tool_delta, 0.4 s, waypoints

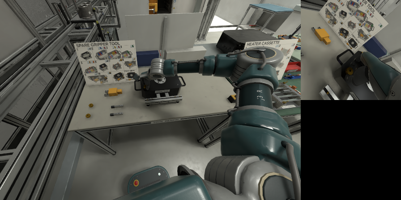R -31 466 475, -2 100 0, -47 -1 88, 11, tips 15 28 125, 16 65 126, 7 45 70, -10 42 62, -22 41 56. Base. Head -17 52. Camera 1421, 0 79 61, 100 0 0

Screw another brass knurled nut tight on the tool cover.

R501500499500500500502t487500500i511500500m500500499r500500500l500500500 B500500500
